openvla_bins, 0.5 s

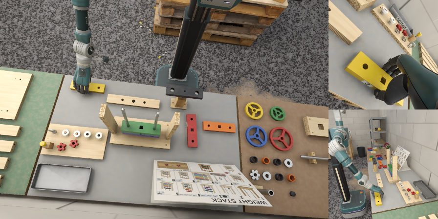R -420 -126 982, -26 33 91, -8 93 -36, 43, tips 16 20 124, 21 77 125, 3 78 125, -13 78 122, -27 75 109. Base. Camera 933, 10 -34 -93

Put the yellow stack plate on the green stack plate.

128 124 115 128 128 128 74 128 128 128 128 128 128 128 128 128 127 129 129 128 127 128 128 128 128
